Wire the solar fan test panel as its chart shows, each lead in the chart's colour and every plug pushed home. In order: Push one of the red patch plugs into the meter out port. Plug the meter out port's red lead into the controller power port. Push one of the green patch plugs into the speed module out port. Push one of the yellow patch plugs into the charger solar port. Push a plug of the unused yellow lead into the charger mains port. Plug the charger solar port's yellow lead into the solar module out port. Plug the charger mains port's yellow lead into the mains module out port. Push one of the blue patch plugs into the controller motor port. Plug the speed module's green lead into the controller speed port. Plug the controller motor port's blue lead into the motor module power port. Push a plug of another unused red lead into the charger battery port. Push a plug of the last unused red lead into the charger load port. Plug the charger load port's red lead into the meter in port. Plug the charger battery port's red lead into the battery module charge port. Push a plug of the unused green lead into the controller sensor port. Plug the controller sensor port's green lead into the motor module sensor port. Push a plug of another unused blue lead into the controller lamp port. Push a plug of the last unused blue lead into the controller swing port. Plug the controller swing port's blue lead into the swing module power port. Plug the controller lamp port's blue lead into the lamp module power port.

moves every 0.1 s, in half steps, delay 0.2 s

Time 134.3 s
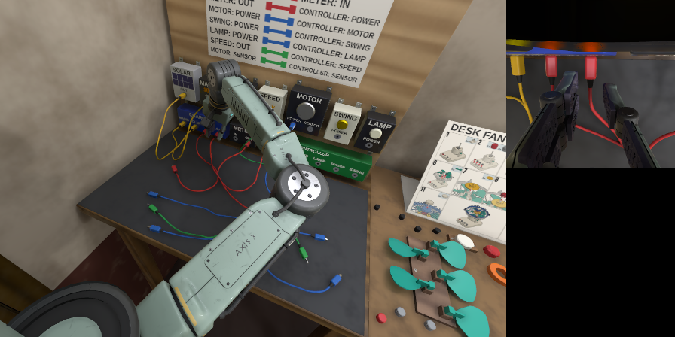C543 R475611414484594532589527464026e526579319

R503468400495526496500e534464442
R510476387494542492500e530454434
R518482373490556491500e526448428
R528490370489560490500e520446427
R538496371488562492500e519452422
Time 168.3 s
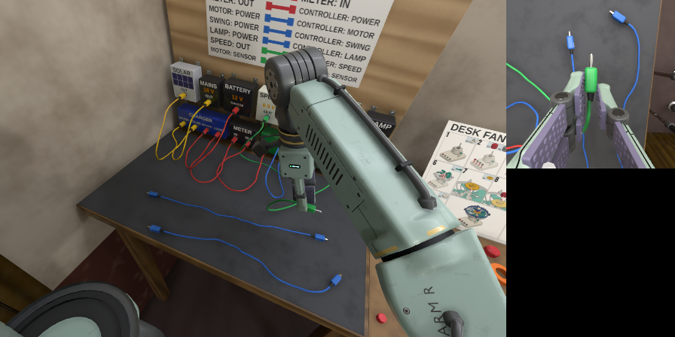C543 R531586326526596492472499404012e541554249

R494460570503434499500e496494543
R518500592501434498500e507516555
R535526604500434500500e515536562
R539532605502432501500e516544560
R538532601503434499500e511544556
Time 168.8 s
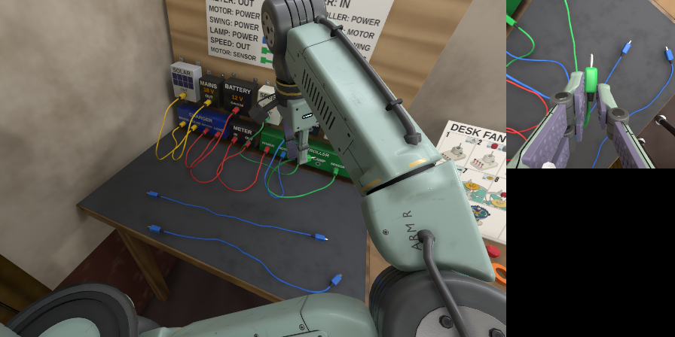C543 R530573346526596508533499405012e540551263

R539530599503436499500e507542557
R537532592503442499500e503536554
R534532583503446499500
R526528561503460499500
R518524542503472499500
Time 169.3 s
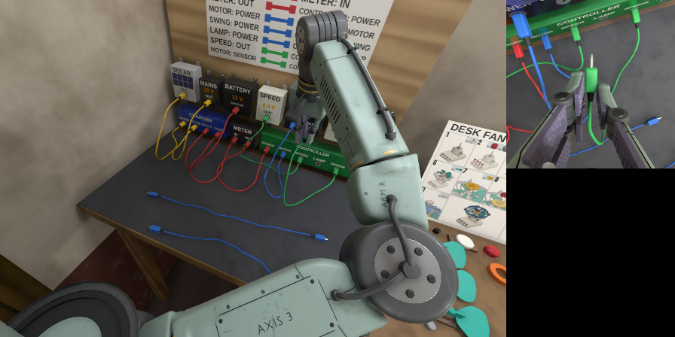C543 R541581373516596521581500442012e542561280

R510516520503484499500
hold
hold
R500500500
hold
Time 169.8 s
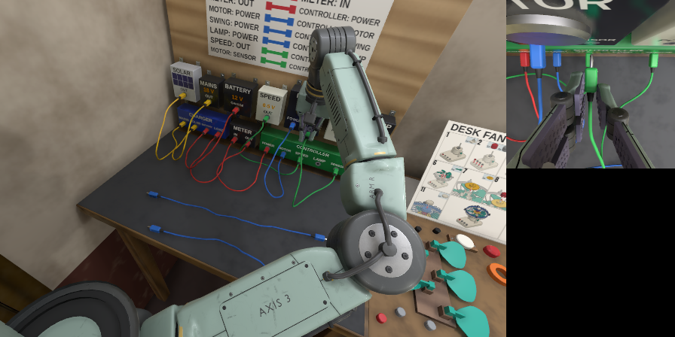C543 R545586383511596526593500462012e542566286

R502502507503498499500
R506502515
R507500517503498499500
R506500515
R506500513
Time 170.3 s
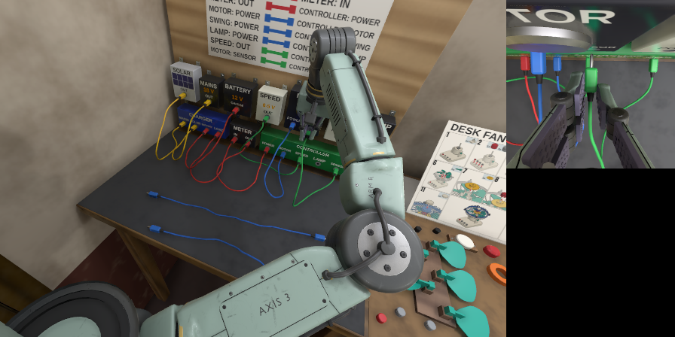C543 R545586385511596527593500463012e542567286

R506502515
R505502516
R505502516
R508502520
R507502517
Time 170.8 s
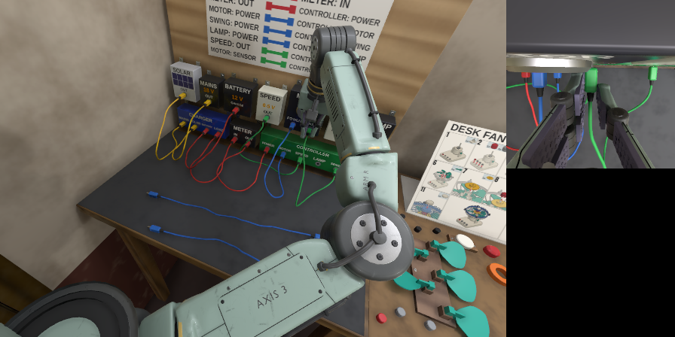C543 R547586388511596527593500463012e541567290

R507502517
hold
hold
hold
hold
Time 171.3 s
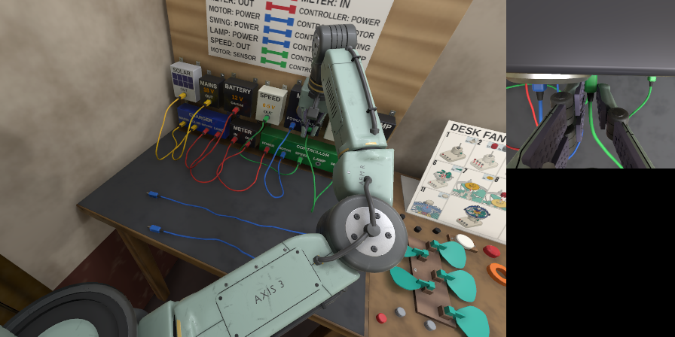C543 R547586389510596526593500464012e540567292

R502504507e504498489
R499504497e507498479
R497502495
hold
hold
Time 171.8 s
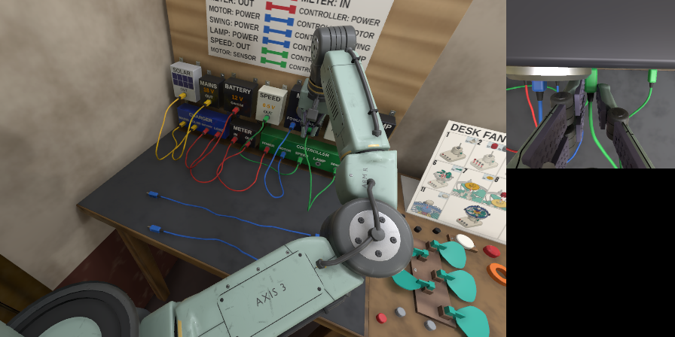C543 R547586389511595528593500463012e541566290

R498500499500500500514
hold
hold
R499496497
R497484489
R495472475497502501500
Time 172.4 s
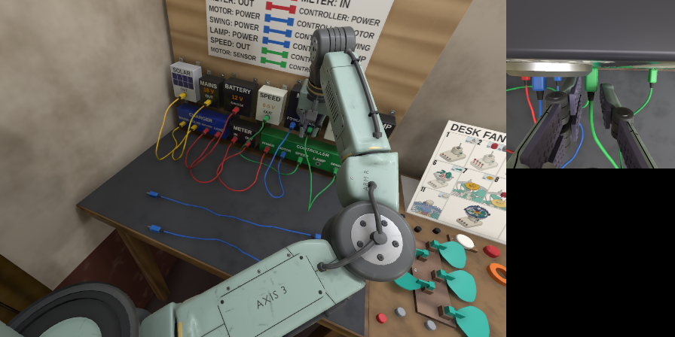C543 R547586388512595529593500463023e541566289

R500468456497516501500
R507470435497532501500
R515480410497548501500e512478430
R519492390497560501500e514480414
R520510382497566503500e513490409
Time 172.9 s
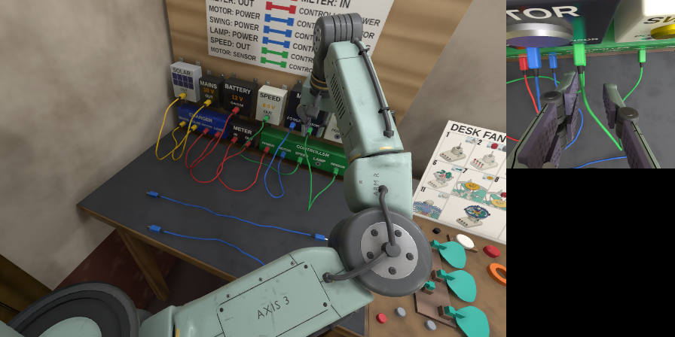C543 R547580379514596526588500452026e542563283

R513530389497566503500e511502415
R505554394497568503500e508508416
R496570404496568505500e496490417
R488586414496568505500e493492424
R485592424498566506500e497506440
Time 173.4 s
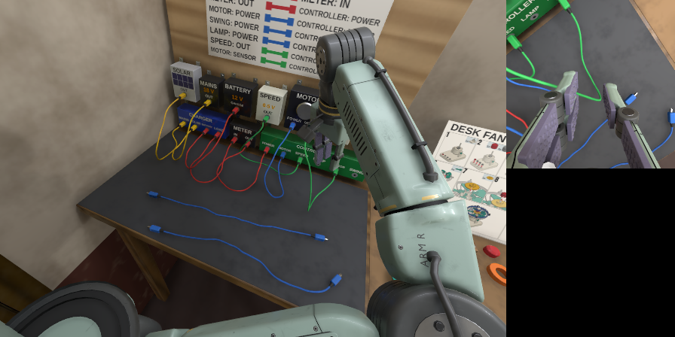C543 R551585349525596513546500411026e545561259

R486588439498560506500
R488580452499552504500
R492564472499540502500
R496548488499528502500
R499528496499516502500
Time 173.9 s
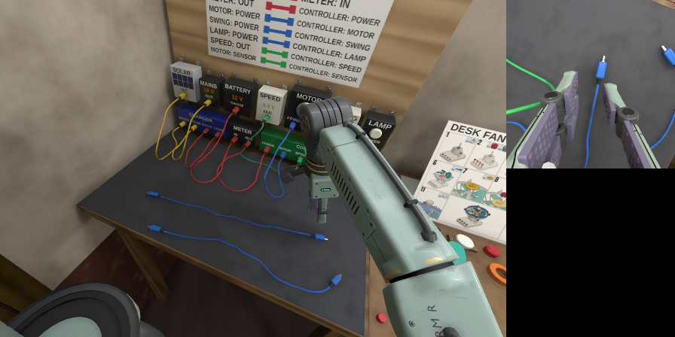C543 R547608330524597497489500401026e545563244

hold
hold
hold
R504520499e501504496
R509540499e504514493
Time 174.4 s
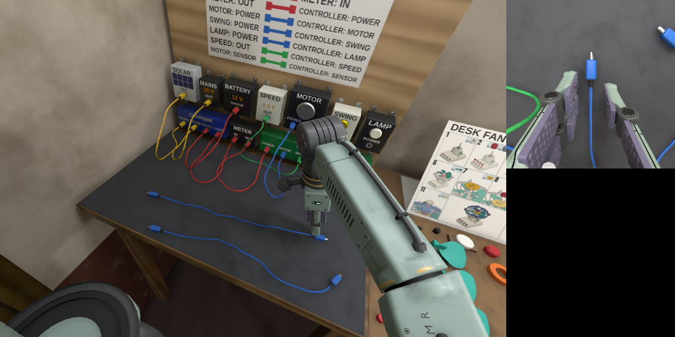C543 R547615328523597494476499403026e546566243

R509544497e504518493
R507534498500502500500
R504520499
R503510499
hold
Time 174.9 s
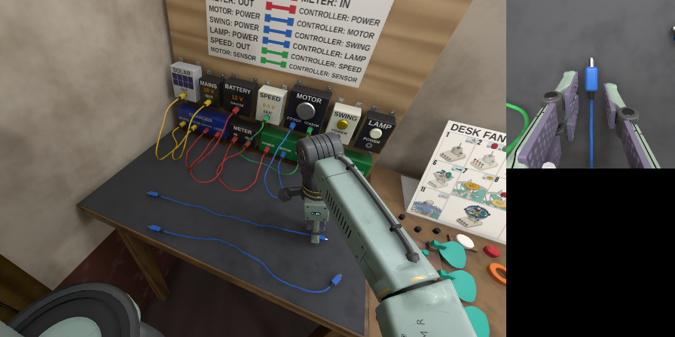C543 R549623328522597493475499403026e546569243

hold
R500500500
hold
R500500500500500500474
hold
R500502500
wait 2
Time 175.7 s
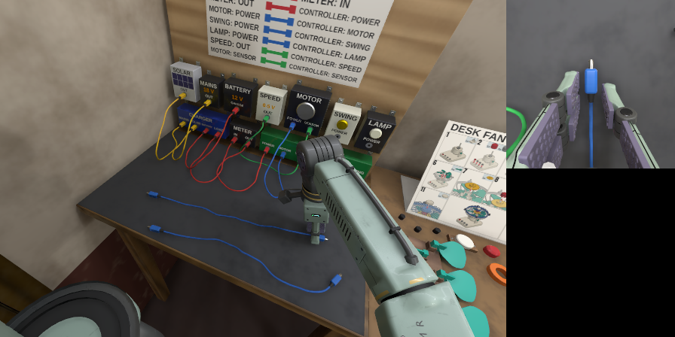C543 R549624328523597493475499403020e547570242

hold
hold
hold
hold
hold
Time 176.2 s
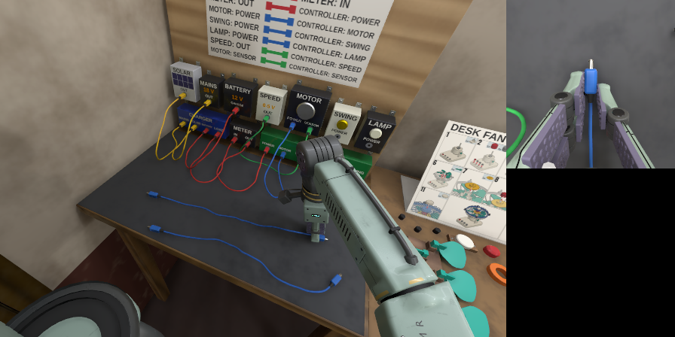C543 R549624328523597493475499403012e547570242

R499482502502496501500
R503464503504488499500
R513444504509470499500
R526434511513452498500
R548438520516442501500e496514467
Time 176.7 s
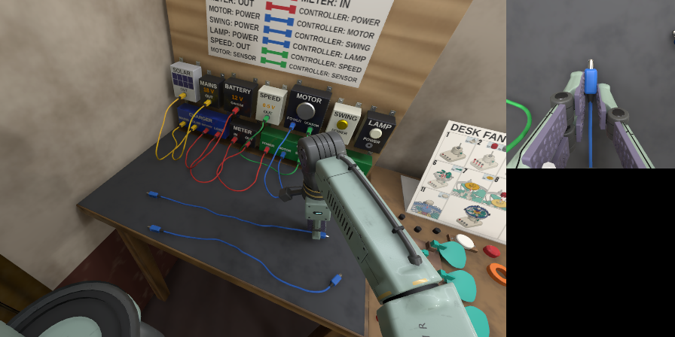C543 R549621328523597496479501402012e546569241

R565450532518436502500e502528480
R568462550518434504500e511540506
R556474567518434504500e517542533
R540482585519432506500e519538557
R521490591516434509500e517534571
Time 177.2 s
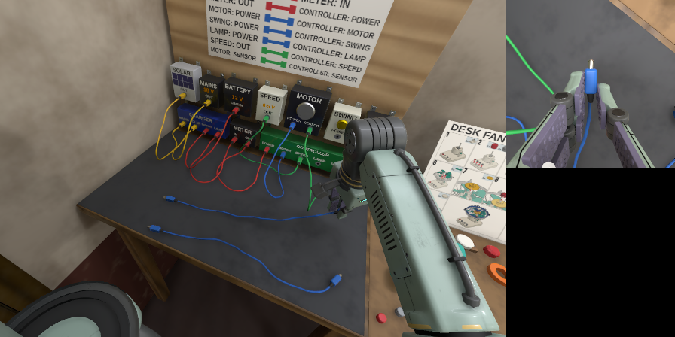C543 R562606335516596522531516406012e547575236

R505498594515434511500e514530587
R494504595513434511500
R483512583511442510500
R477520570509454511500
R474536565504474506500
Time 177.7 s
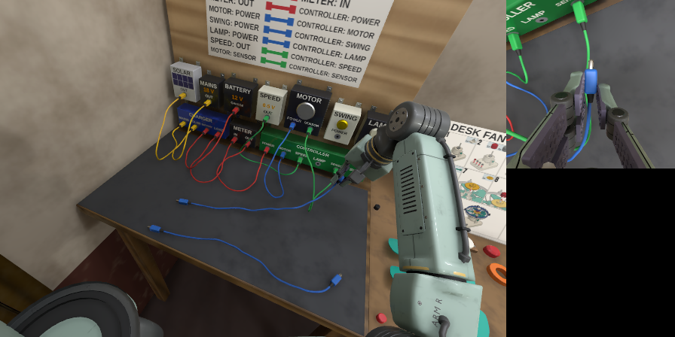C543 R567603359487592537577533445012e551583258

R473550563502492501500
R478548548e498516527
R486540531
R493520515
hold
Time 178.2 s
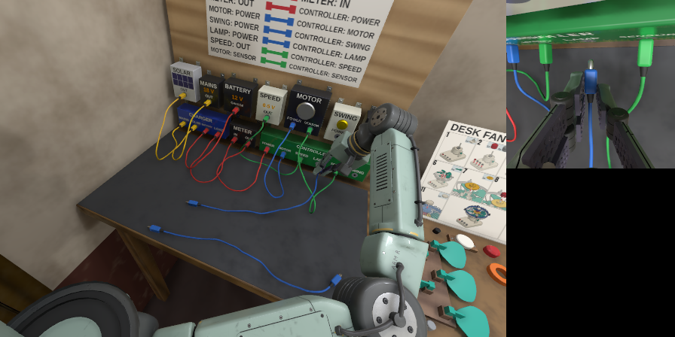C543 R561613377474590536585539465012e549589274

hold
hold
hold
hold
R502500507501498498500
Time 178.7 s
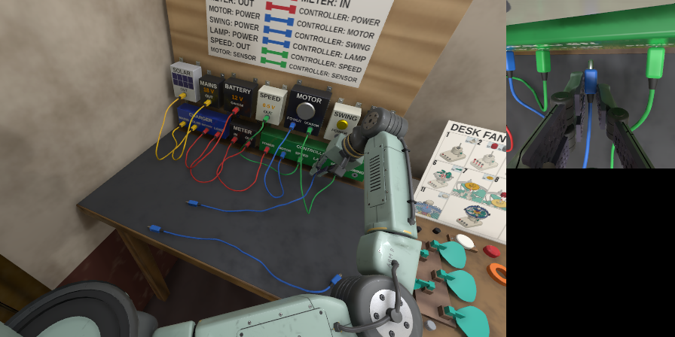C543 R560616378474590536585539465012e549590275

R506500515503498499500
R505502516
R505502516
R506500515
R507500517
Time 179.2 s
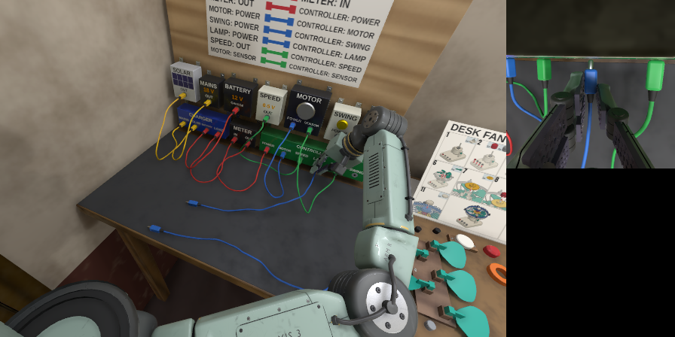C543 R561616381474589537585539466012e549590277

R508502520
R508502521
R505502516
hold
hold
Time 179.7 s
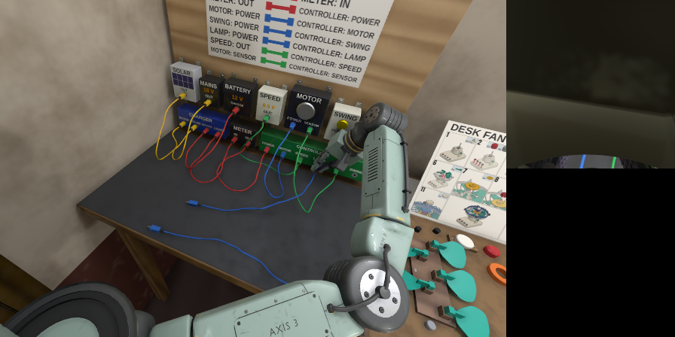C543 R562616383473590535586539466012e548589281

R502502507
R498502499
R499502497
hold
R498502499
hold
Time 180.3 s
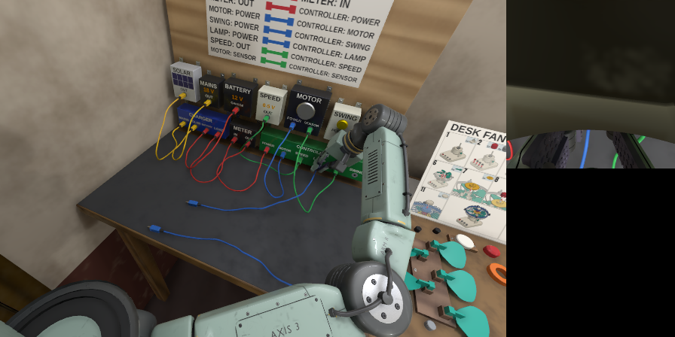C543 R562616383474589537586539466012e548590280

R498502499500500500514
R500502500
hold
hold
R501496498
R502484488
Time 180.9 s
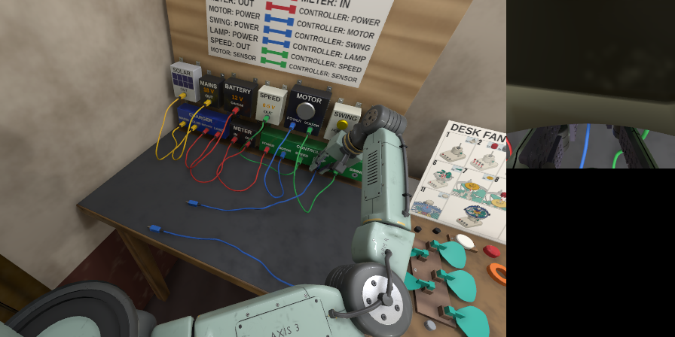C543 R562616383474589537586539466026e548591280

R504470476
R508456456e506478468
R510448436e507474446
R512450413499506496500
R511462396496512492500
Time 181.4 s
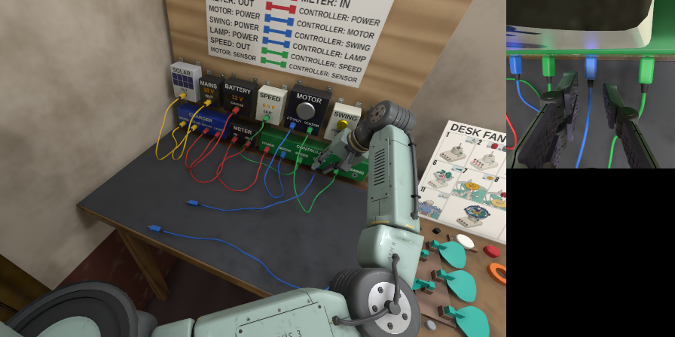C543 R563610378475589537586539466026e549588276

R506474380494518487500e502488385
R496488377492522487500e494488382
R486498375490526484500e485492379
R479506379488526486500e477496385
R472512375488526486500e469496389
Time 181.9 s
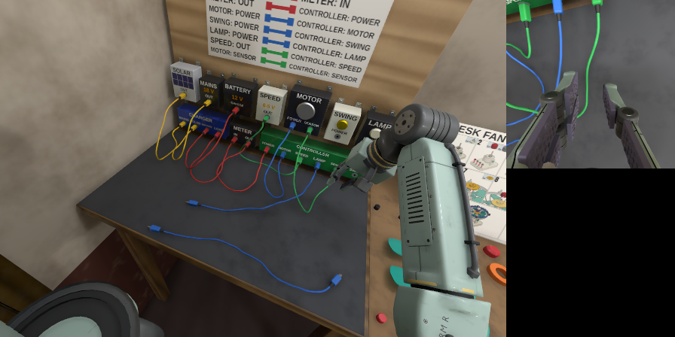C543 R564601349488592537583529453026e550584248

R468514378487524487500e462498391
R467520382487524487500e457496402
R467524384485524487500e451500404
R472532400487522489500e454504422
R476538420487518494500e461506439
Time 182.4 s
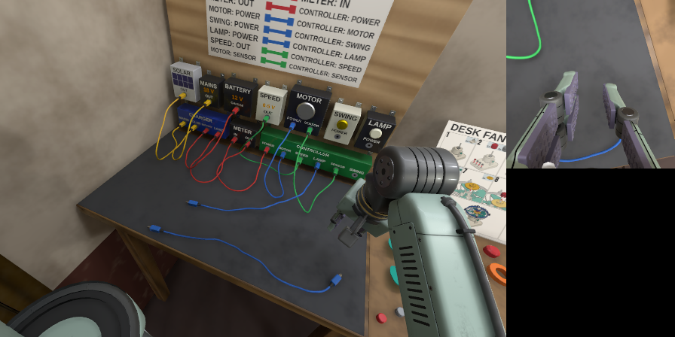C543 R557604316510596528573512432026e541583217

R483538448491514495500
R489534469493510496500
R494522485
R497508495497502501500
hold
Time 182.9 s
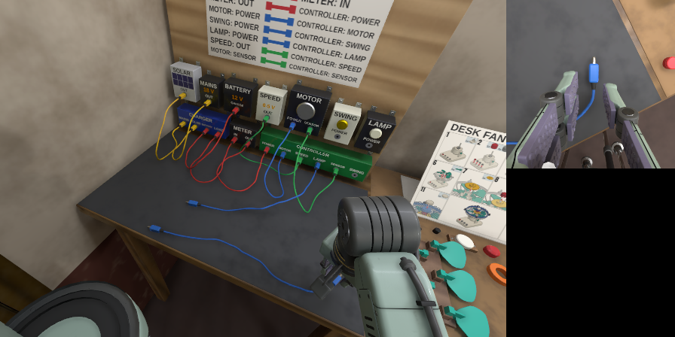C543 R551613297521596517562500421026e532586202

hold
R505520504500498500500
R508540507
R510544508
R506532506
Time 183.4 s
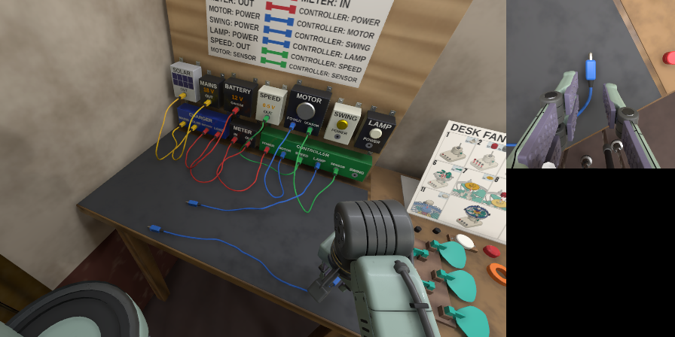C543 R551616297521596516561500421026e532587202

R503520503e499506497
R501512503
R502504501
hold
R500500500
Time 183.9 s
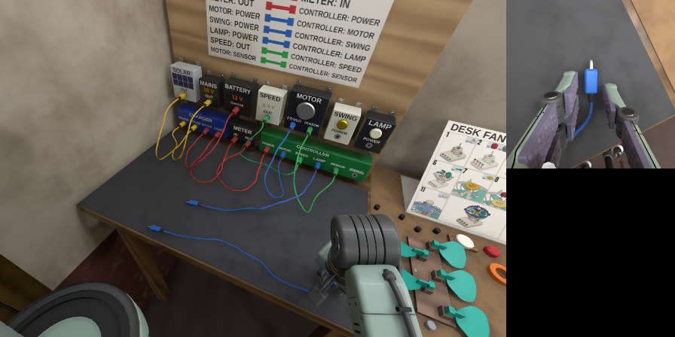C543 R553624298521596516562500421026e532591202

hold
hold
hold
R500500500500500500474
hold
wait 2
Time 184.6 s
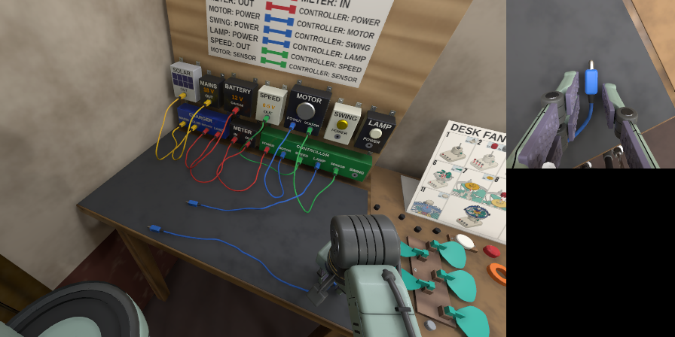C543 R553624298521596516562500421021e532591202

hold
hold
hold
hold
hold
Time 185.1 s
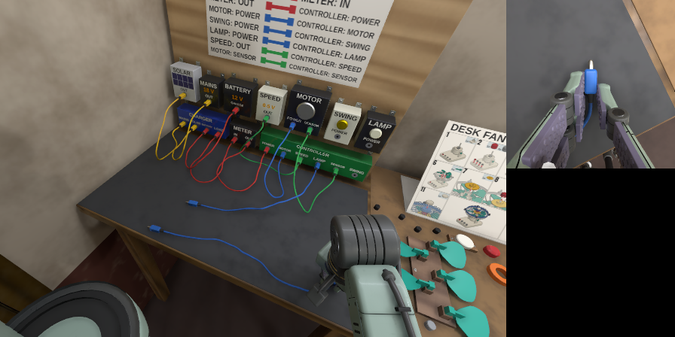C543 R553624298521596516562500421012e532591202

hold
R498480499500498500500
R499460502500496500500
R508442520500490500500
R522436543500486500500e527456545
R538450576500482500500e541456573
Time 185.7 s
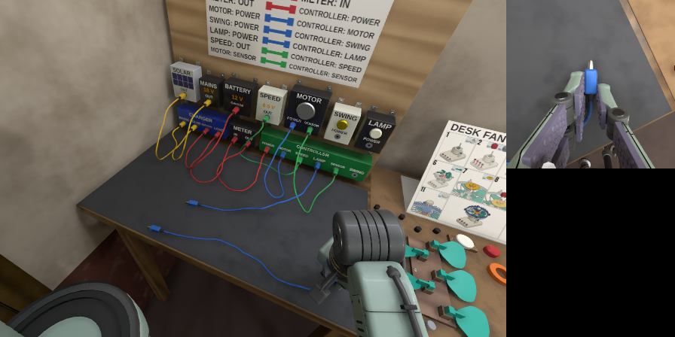C543 R553620298521596516563500422012e532589203

R553470602500478500500e551474595
R560488612500478500500e550486605
R561500617501478498500e543492607
R559506614503478497500e533496604
R560510619503476499500e526500605
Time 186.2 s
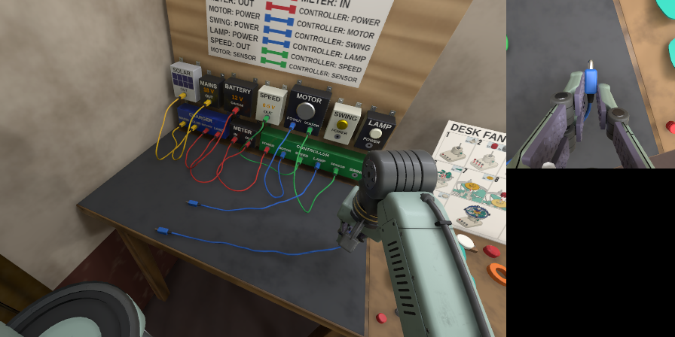C543 R564609320516597519575500434012e544580224

R558516618501476498500e520504612
R555518615501478498500e512504611
R548522604501480496500e506506605
R540522591503484497500e500508590
R529518566503488497500e497504566
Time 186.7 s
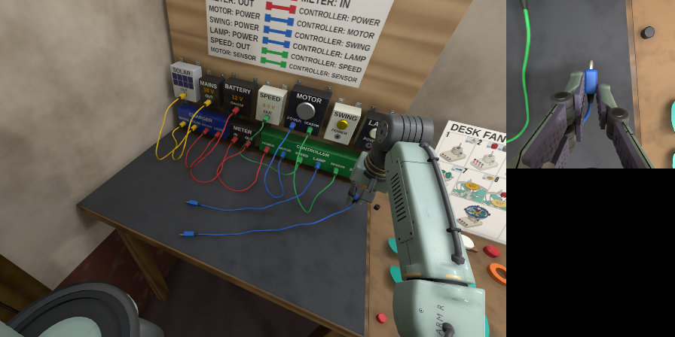C543 R579611351511597522588501452012e550580254

R520514547501490498500
R513508525
hold
hold
hold
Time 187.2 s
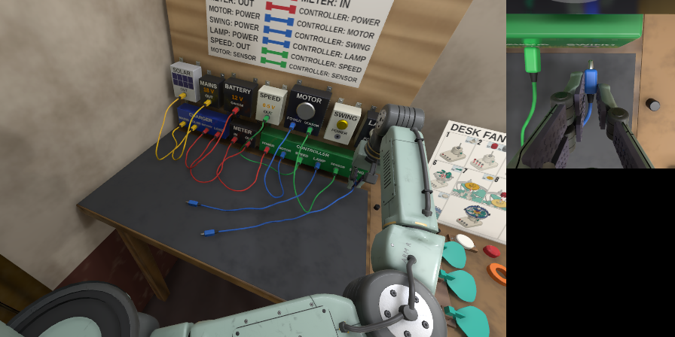C543 R586615367509597523592500462012e549581272

R502502507503500499500
R506502515505500497500
R507500517
R505500516
R506500515
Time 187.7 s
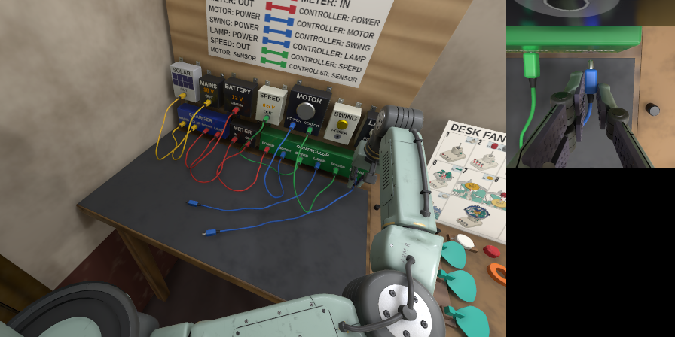C543 R587616369511596525592500462012e549581272

R507500517
R508502520503500499500
R508502520
R506502515
hold
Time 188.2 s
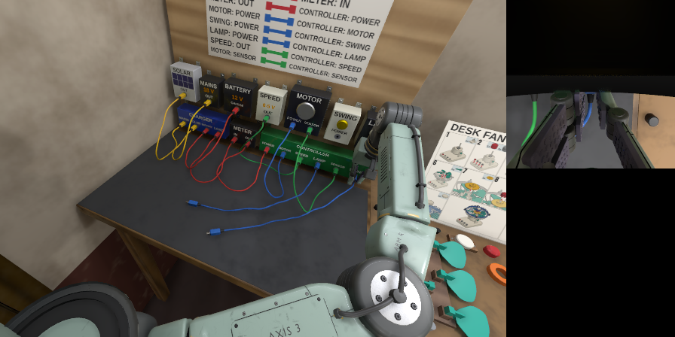C543 R588615372510596525592500462012e548581277

hold
R503502505
R499502497
R499502497
R499502497
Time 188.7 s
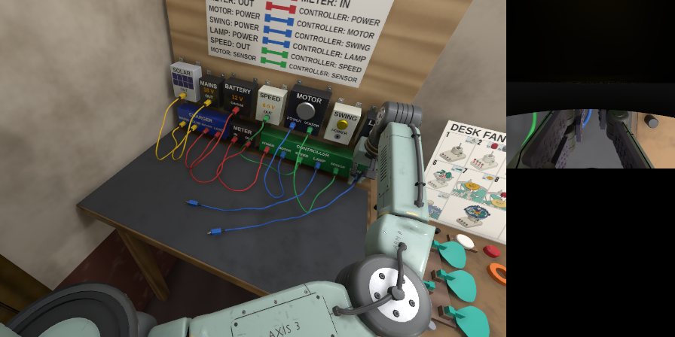C543 R588615372510596525593500462012e548581277

hold
hold
R500502500499500502514
hold
R500500500
R499496497
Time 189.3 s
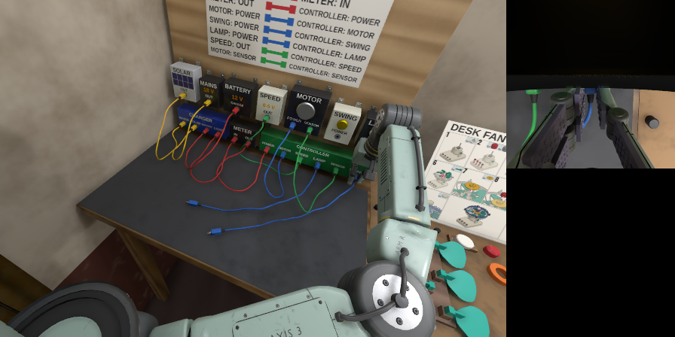C543 R588616372511596527592500462012e549582275

R495482490
R492470480500496500500e501480479
R486458466500482500500
R476454450498464499500
R456456435498448499500
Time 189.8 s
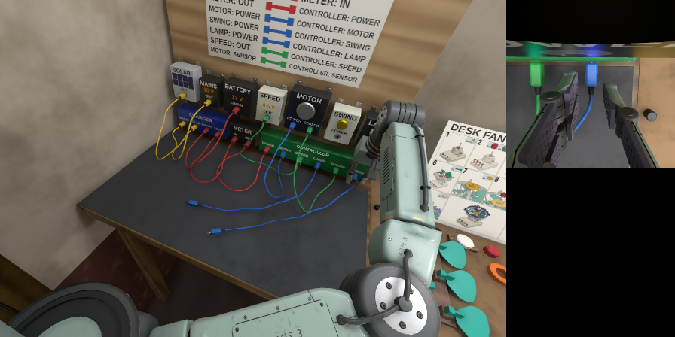C543 R587612370510596527593500463026e549580273

R435466430499440502500
R413480438499436502500e503510434
R397494449499432502500e502514448
R389504459497434501500e502524463
R387508465497434501500e499508470
